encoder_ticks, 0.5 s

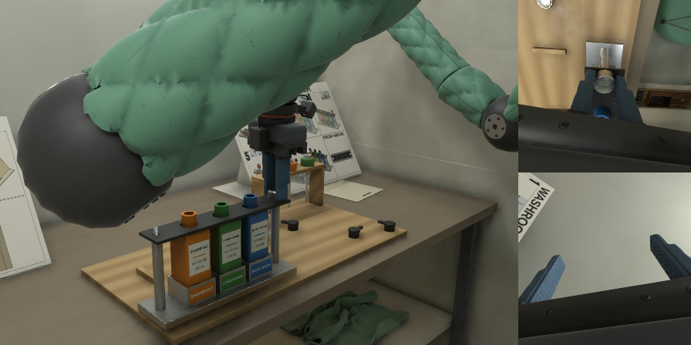R joints 34 11 11 93 66 -80 19, 937 -290 467, 60 76 -25, -18 44 88, 110. L joints 40 40 -65 116 53 -95 144, 610 126 162, 0 0 -100, -98 19 0, 24. Torso joints 943. Base. Camera 7 753 444, 69 -67 -28, -70 -72 0
2430,2168,2176,3104,2797,1139,2262,110,2506,2505,1308,3362,2646,963,3690,24,943,0,0,2048

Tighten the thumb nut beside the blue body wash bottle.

2429,2168,2176,3103,2797,1140,2261,110,2571,2524,1227,3361,2678,1010,3278,0,944,0,0,2048
